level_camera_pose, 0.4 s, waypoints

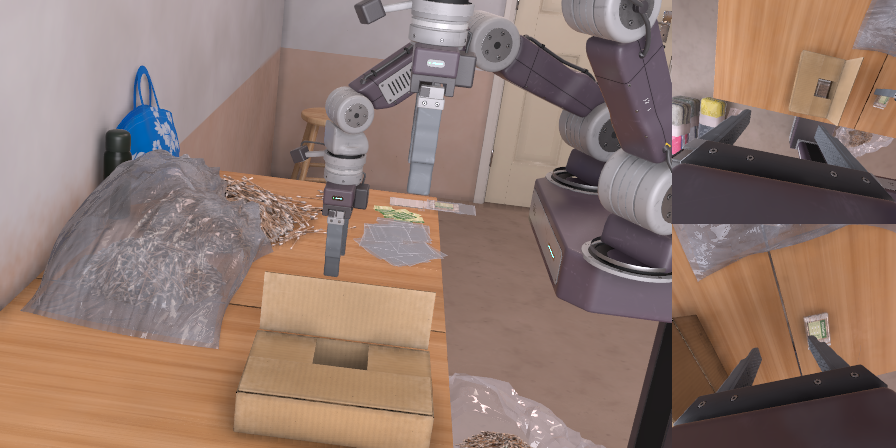R 56 564 1383, 1 100 3, 13 -3 99, 80. L 125 271 966, 0 100 0, 9 0 100, 110. Camera 685, 4 34 94, 99 -10 0
R514641596501600503513497599080 L531568492500600500509500600110

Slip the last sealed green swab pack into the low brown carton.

R513656618509600498514500599080
